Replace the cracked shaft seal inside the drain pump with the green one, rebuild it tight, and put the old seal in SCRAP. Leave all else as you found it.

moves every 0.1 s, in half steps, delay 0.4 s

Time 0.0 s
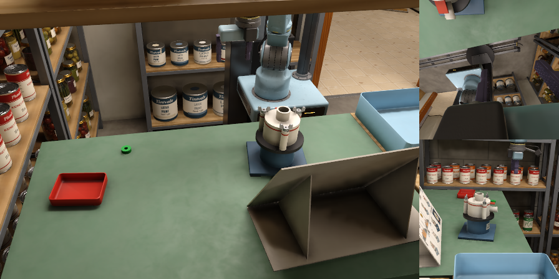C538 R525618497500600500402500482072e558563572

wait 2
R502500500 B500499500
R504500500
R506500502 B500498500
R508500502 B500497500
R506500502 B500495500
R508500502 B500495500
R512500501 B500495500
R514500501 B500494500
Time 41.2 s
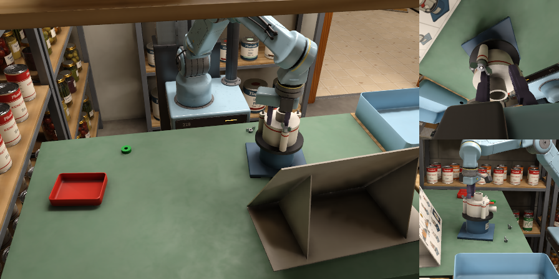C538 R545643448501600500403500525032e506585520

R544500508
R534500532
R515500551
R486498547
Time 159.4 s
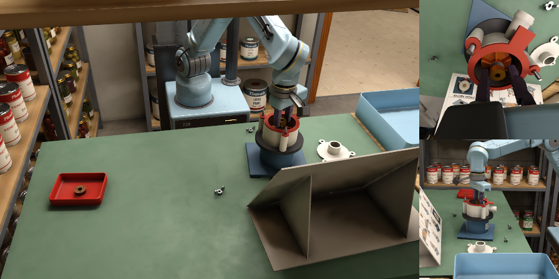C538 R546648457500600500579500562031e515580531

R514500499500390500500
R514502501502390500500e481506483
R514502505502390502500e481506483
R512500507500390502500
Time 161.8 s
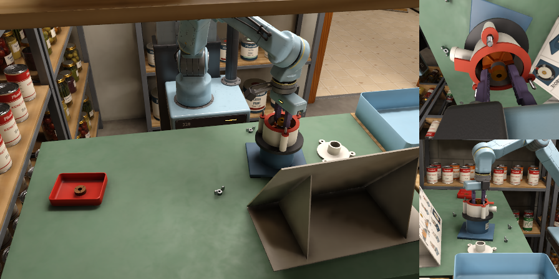C538 R547648462500600500563500422031e489583519

hold
hold
hold
hold
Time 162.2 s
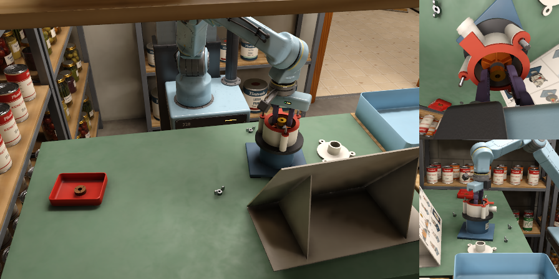C538 R546648460500600499593500462024e488584517

hold
hold
hold
R502498504500542500500e502498502
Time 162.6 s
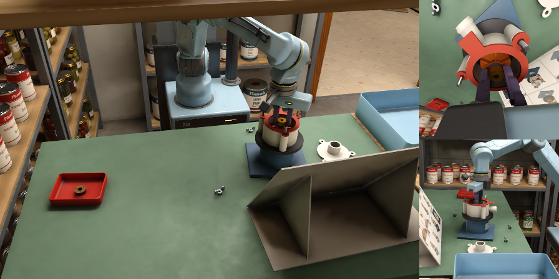C538 R547648460500600499593500462023e488585517

R504498508500586500500
R506498508500600498500
R508498506498598498500
R508498504498602500500
R508496504500604500500
R508496502498602500500
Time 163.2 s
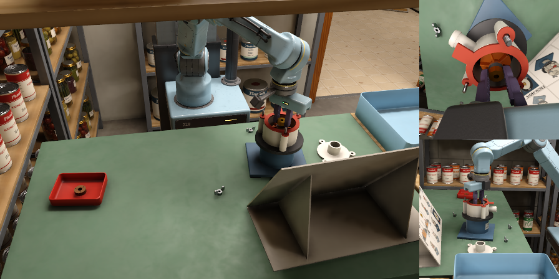C538 R547648461500600500563500422023e490583518

R508496500498604500500e518496509
R508496498498604500500
R508496496498604500500
R506496494498606500500
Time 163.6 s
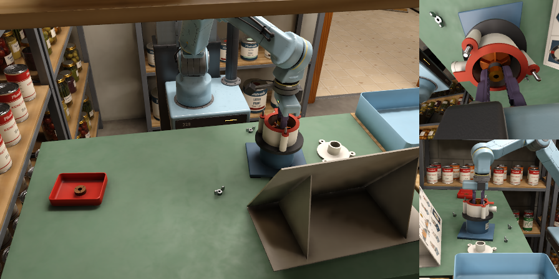C538 R550648462500600500481500402022e495581521

R506496494498608500500
R504496492498608500500
R502496492498608500500
R499496490498610500500
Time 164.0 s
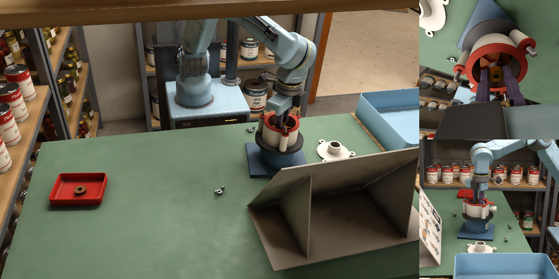C538 R552648461500600500422500437022e500581522

R497496490498610500500
R496496492498608500500e514500505
R494496492498610500500e512500505
R492496494500610500500
